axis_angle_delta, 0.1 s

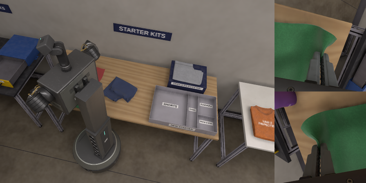R 490 -190 64, 62 23 -75, -71 -26 -66, 4. L 435 -29 65, 63 23 -75, 70 27 67, 4. Base. Camera -756 520 1681, 27 -52 -81, -85 -52 5

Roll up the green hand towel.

right position: 0.1 -0.1 0.0; rotation: -0.34 -0.77 -0.54 0.4; gripper: 0.0
left position: 0.1 0.2 -0.1; rotation: 0.71 0.34 0.62 0.2; gripper: 0.0
base: 0.0 0.0 0.0
